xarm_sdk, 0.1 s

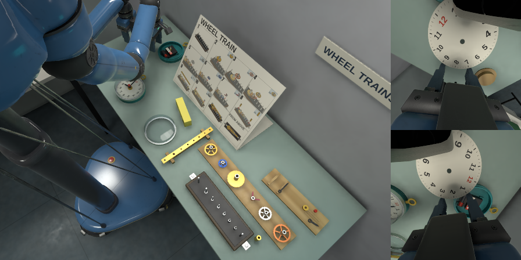R 553 54 77, -1 5 -100, 98 20 0, 50. L 524 188 78, -1 7 -100, -98 -21 0, 50. Base. Camera -69 -659 955, 37 29 -88, 60 -80 -1
right.set_servo_cartesian([552.6, 54.4, 76.5, -180.0, -3.2, 101.6])
right.set_gripper_position(454)
left.set_servo_cartesian([523.7, 188.4, 78.0, -180.0, 4.1, -78.0])
left.set_gripper_position(453)
base.move(0.0, 0.0, 0.0)

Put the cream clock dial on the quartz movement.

right.set_servo_cartesian([589.6, 26.2, 78.2, -179.9, -1.6, 102.6])
right.set_gripper_position(451)
left.set_servo_cartesian([559.6, 156.3, 78.7, -180.2, 1.4, -77.5])
left.set_gripper_position(450)
base.move(0.1, -0.1, 0.0)
